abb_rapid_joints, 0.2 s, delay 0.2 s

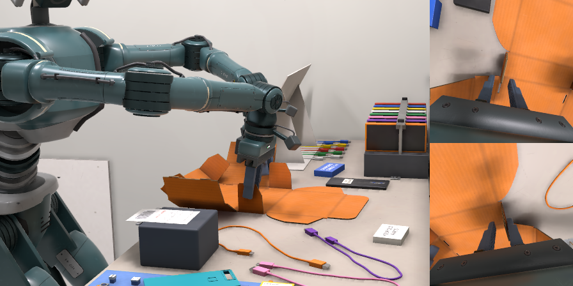R joints 86 17 -97 71 -81 84 -112, 506 -60 49, -17 6 -98, -26 -96 -2, 25. L joints 92 36 -104 93 -94 67 -137, 525 145 48, 16 -10 -98, -26 -97 5, 30. Torso joints 363. Base. Camera 659 -1480 432, -16 97 -19, 99 15 -3
T_ROB_R: MoveAbsJ [86.5,17.5,-96.7,71.5,-80.8,84.3,-111.9], vmax, fine, tool0;
T_ROB_R: g_MoveTo 25.3;
T_ROB_L: MoveAbsJ [91.8,36.1,-104.4,92.7,-94.3,66.9,-136.7], vmax, fine, tool0;
T_ROB_L: g_MoveTo 30.1;
Set_torso [363.2];
Set_base [0.0,0.0,0.0];

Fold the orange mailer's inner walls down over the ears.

T_ROB_R: MoveAbsJ [86.3,16.9,-97.3,70.0,-80.3,86.1,-112.8], vmax, fine, tool0;
T_ROB_R: g_MoveTo 23.7;
T_ROB_L: MoveAbsJ [92.5,37.0,-105.7,96.2,-97.7,67.4,-132.8], vmax, fine, tool0;
